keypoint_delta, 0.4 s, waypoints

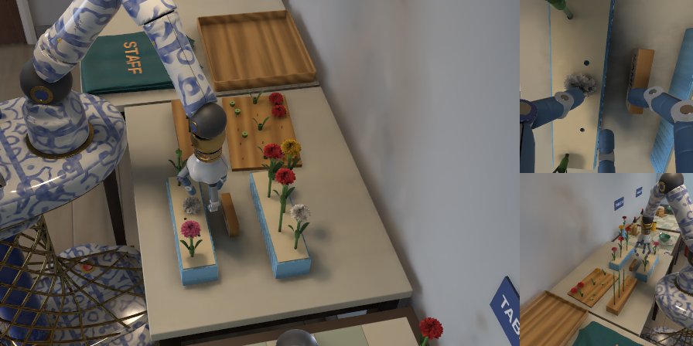R -73 1102 997, -3 99 11, 98 5 -19, 52, tips 0 -34 146, 29 17 146, -29 17 146. Base. Camera 1225, 3 72 70, 100 -4 0

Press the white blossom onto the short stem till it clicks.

R494498486513491535481500509t500505500i493496499m507496499 B500500500
